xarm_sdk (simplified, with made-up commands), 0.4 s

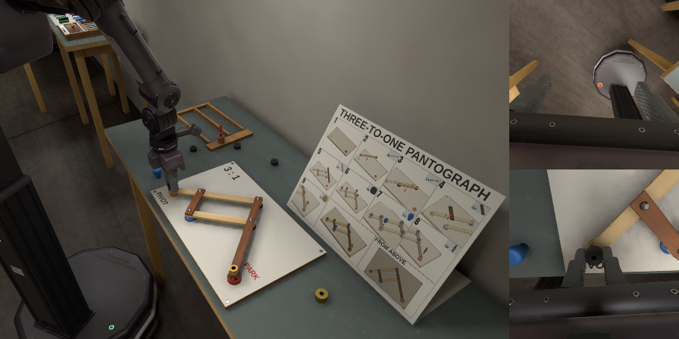R 65 -459 49, 1 0 -100, -55 -84 0, 22. L 429 292 354, 0 0 -100, 0 -100 0, 110. Base. Camera -608 -982 704, 74 31 -60, 38 -93 -1
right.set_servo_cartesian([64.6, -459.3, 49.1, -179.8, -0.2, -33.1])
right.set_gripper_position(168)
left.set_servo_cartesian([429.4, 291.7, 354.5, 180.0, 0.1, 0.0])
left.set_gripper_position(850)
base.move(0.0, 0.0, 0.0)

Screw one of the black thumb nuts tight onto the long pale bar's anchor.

right.set_servo_cartesian([63.8, -459.9, 48.7, -179.8, -0.2, -49.6])
right.set_gripper_position(125)
left.set_servo_cartesian([429.1, 291.8, 354.6, 180.0, 0.1, 0.0])
base.move(-0.2, 0.0, 0.0)
